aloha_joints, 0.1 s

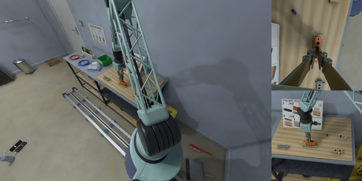R joints 33 49 105 1 26 -33, 675 -418 112, 0 0 -100, 0 100 0, 10. Torso joints 233. Base. Camera 27 148 860, 40 -52 -75, -80 -60 0
[0.576, 0.858, 1.825, 0.009, 0.460, -0.581, 0.06, 0.233, 0.000, 0.000, 0.000]

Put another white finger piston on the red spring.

[0.576, 0.860, 1.829, 0.009, 0.453, -0.580, 0.00, 0.233, 0.000, 0.000, 0.000]
